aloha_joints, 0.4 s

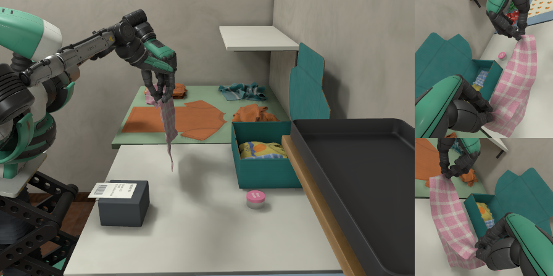R joints 153 49 -106 109 108 -63 22, 509 -85 1086, 8 0 -100, 78 62 6, 0, tips 15 40 124, 22 51 126, 5 50 125, -12 47 122, -28 49 109. L joints 137 54 -88 110 100 -72 22, 509 108 1084, 8 1 -100, -79 62 -6, 0, tips 14 -38 125, 21 -49 125, 5 -50 127, -12 -47 122, -28 -49 109. Torso joints 145. Base. Camera 597 -1155 1418, 4 92 -40, 100 -5 0
[2.390, 0.939, -1.538, 1.919, 1.749, -1.260, 0.385, 0.00, 0.014, -0.038, 0.125, 0.021, -0.049, 0.125, 0.005, -0.050, 0.127, -0.012, -0.047, 0.122, -0.028, -0.049, 0.109, 2.663, 0.855, -1.855, 1.899, 1.893, -1.091, 0.377, 0.00, 0.015, 0.040, 0.124, 0.022, 0.051, 0.126, 0.005, 0.050, 0.125, -0.012, 0.047, 0.122, -0.028, 0.049, 0.109, 0.145, 0.000, 0.000, 0.000]

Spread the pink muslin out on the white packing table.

[2.388, 0.944, -1.533, 1.917, 1.757, -1.263, 0.367, 0.00, 0.020, -0.079, 0.102, 0.019, -0.027, 0.115, 0.005, -0.036, 0.119, -0.012, -0.047, 0.122, -0.028, -0.050, 0.109, 2.639, 0.859, -1.821, 1.906, 1.869, -1.110, 0.402, 0.00, 0.020, 0.078, 0.103, 0.018, 0.027, 0.114, 0.005, 0.039, 0.119, -0.012, 0.048, 0.122, -0.028, 0.050, 0.109, 0.145, 0.000, 0.000, 0.000]
